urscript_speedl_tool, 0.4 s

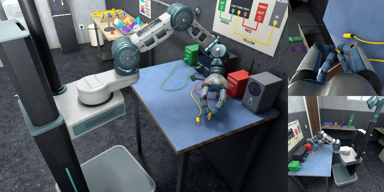R 259 548 646, -26 65 -72, 82 54 19, 17, tips 0 -17 157, 20 0 159, 0 19 159, -17 0 157. Base. Camera 614, -2 58 81, 100 4 0

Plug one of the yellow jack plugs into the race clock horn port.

speedl(in_tool([0.009, 0.001, -0.008, -0.04, -0.04, -0.05]), a=5)
rq_move(251)
set_thumb([0.000, 0.000, 0.000])
set_index([-0.006, 0.000, -0.005])
set_middle([0.000, -0.005, -0.004])
set_ring([0.000, 0.000, 0.000])
set_base([0.000, 0.000, 0.000])
